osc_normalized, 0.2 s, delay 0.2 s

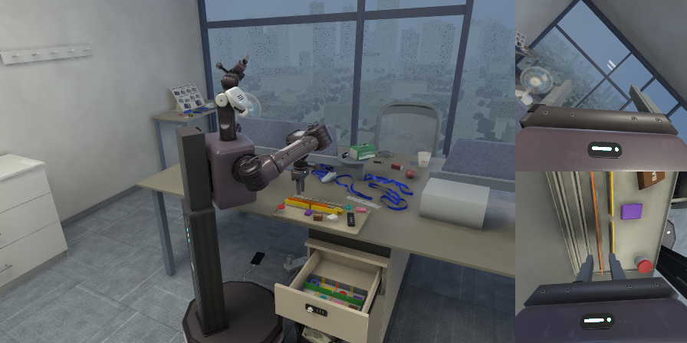R 426 45 396, 0 -1 -100, -81 -59 1, 28. L 295 443 998, 56 77 30, 46 -60 65, 110. Base. Camera -390 -1376 1179, 35 86 -38, 92 -40 -5

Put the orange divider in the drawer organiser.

[-0.002, 0.002, -0.002, 0.000, 0.000, 0.000, 0.48, 0.000, 0.000, 0.000, 0.000, 0.000, 0.000, -1.00, 0.000, 0.000, 0.000]
